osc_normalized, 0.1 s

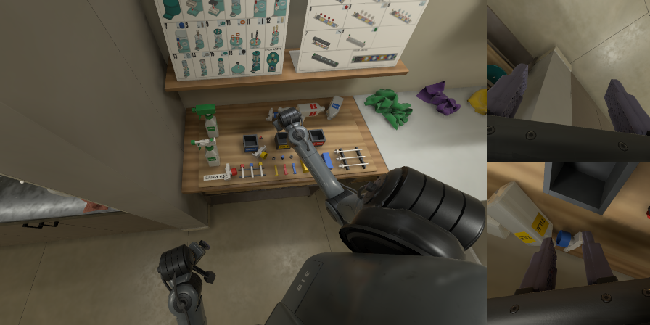R 413 -589 963, 30 -46 -83, 34 87 -36, 33. L 310 90 938, 0 0 -100, 0 100 0, 94. Base. Head -50 65. Camera 199 -47 1676, 28 -33 -90, -77 -64 0

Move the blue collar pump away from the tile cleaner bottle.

[0.091, -0.052, 0.032, -0.010, -0.054, -0.118, 0.29, 0.000, 0.000, 0.000, 0.000, 0.000, 0.000, -1.00, 0.000, 0.000, 0.000, 0.000, 0.000]
